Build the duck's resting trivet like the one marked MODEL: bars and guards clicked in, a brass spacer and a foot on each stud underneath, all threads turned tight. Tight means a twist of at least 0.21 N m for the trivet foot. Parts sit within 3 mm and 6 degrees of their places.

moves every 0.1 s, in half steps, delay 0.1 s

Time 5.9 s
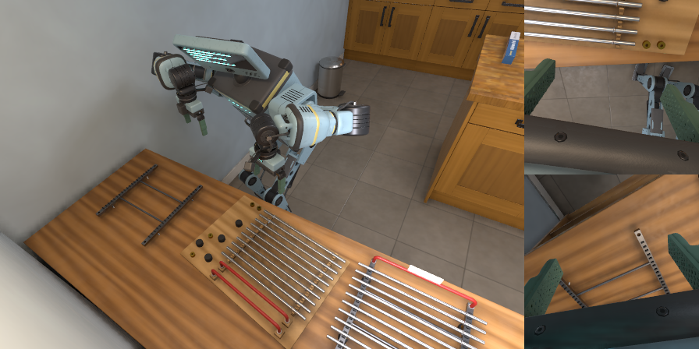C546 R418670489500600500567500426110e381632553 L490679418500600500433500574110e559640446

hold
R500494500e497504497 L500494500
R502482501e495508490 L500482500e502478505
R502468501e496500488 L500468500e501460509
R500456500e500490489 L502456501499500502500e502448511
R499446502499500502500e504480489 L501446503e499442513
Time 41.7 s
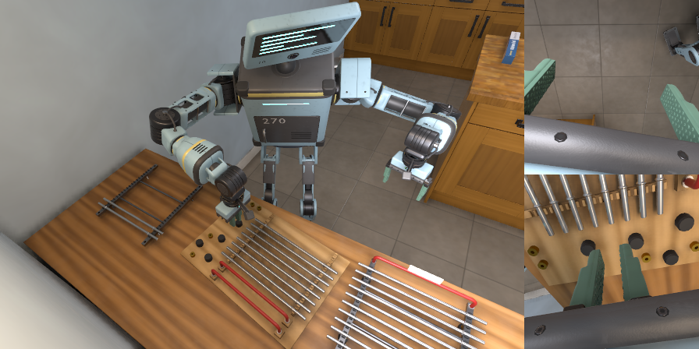C546 R461705398490599507438500421018e411636445 L601696419500600500430500572110e647666476

R625504475502504501500
R617504474e619508475
R591504481499502502500
R561500487
R530500494
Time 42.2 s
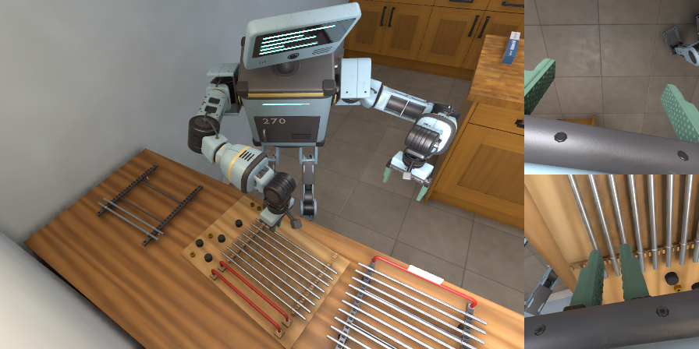C546 R493706391489599509436500423018e442639436 L601696419500600500430500572110e647666476

hold
hold
hold
R509516499497500497500
R519538501494500493500
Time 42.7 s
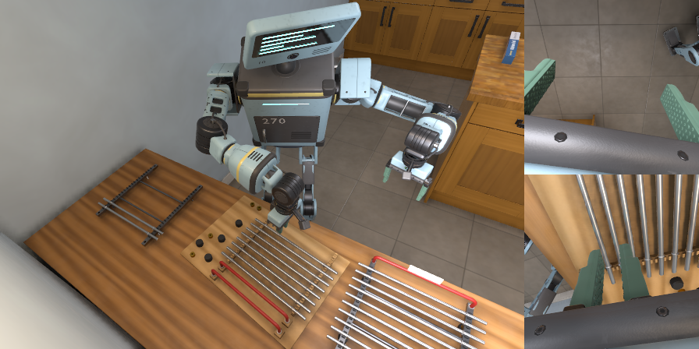C546 R497706391489599508436499423018e446640436 L601696419500600500430500572110e647666476

R531564503491500490500
R539582504490500488500
R533588504492500488500
R520584503493500491500
R510564502
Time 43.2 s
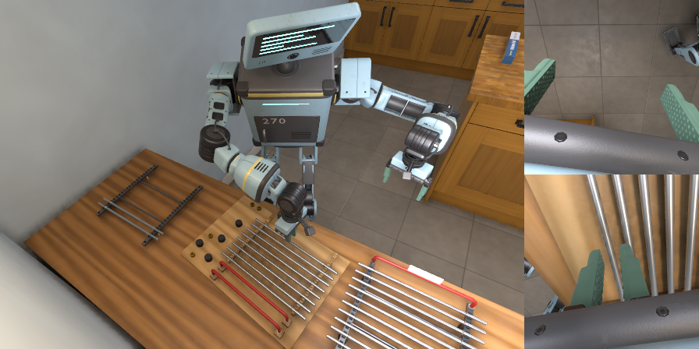C546 R505726392498600501436500423018e447651436 L601696419500600500430500572110e647666476

R504542500
R501520498
hold
hold
R498500499500500500482
R498500499
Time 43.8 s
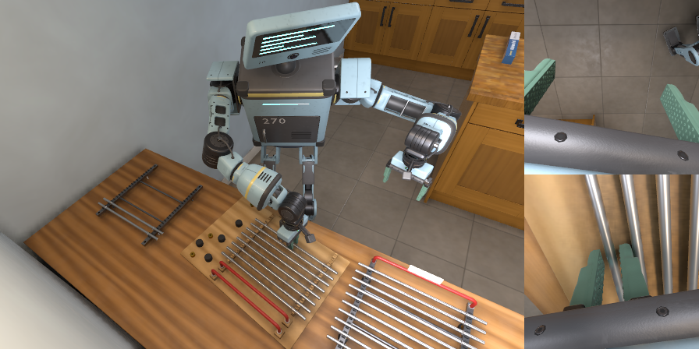C546 R506734392500600500436500423018e448655436 L601696419500600500430500572110e647666476

hold
hold
R498496499
R498476499
R498448499
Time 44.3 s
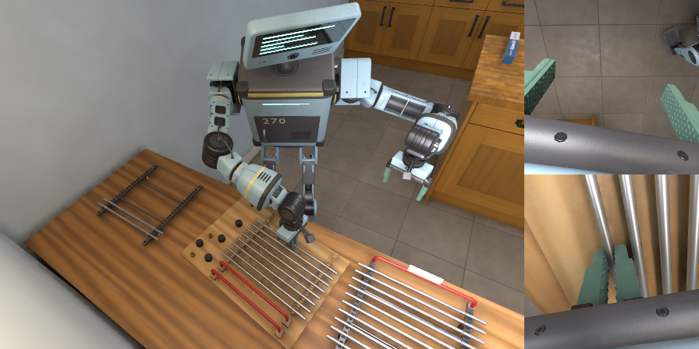C546 R506732392500600500436500423009e448654436 L601696419500600500430500572110e647666476

R500416500
R495392502
R472388511
R442402518
R410438528502498501500e407448520
